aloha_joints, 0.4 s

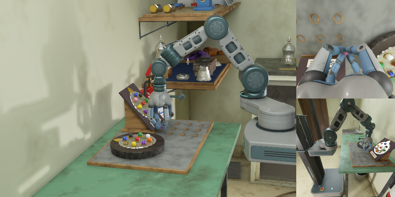R joints 51 -66 28 103 0 49 -30, 546 -30 63, 0 0 -100, 71 71 0, 12, tips 0 -14 157, 15 0 157, 0 16 158, -16 0 157. Torso joints 577. Base. Camera 12 1668 688, 32 -91 -27, -95 -32 -5
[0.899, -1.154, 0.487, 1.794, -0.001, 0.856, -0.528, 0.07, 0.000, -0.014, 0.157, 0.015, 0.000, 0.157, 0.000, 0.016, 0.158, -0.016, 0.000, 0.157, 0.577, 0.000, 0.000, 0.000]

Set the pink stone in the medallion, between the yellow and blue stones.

[0.690, -1.101, 0.526, 1.630, -0.009, 0.988, -0.406, 0.00, 0.000, 0.005, 0.145, -0.012, 0.000, 0.139, 0.000, -0.014, 0.138, 0.012, 0.000, 0.139, 0.577, 0.000, 0.000, 0.000]
